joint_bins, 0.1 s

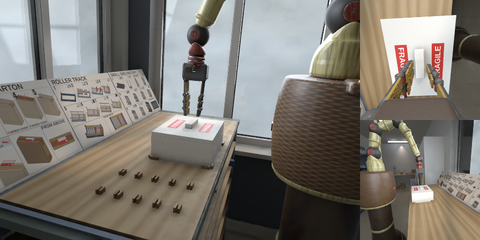R joints -8 13 47 97 0 22 88, 496 67 176, 0 0 -100, -99 -17 0, 34. Torso joints 418. Base. Camera 102 972 395, 43 -87 -26, -89 -46 6

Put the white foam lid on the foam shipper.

128 123 125 130 128 134 128 117 128 128 128 128
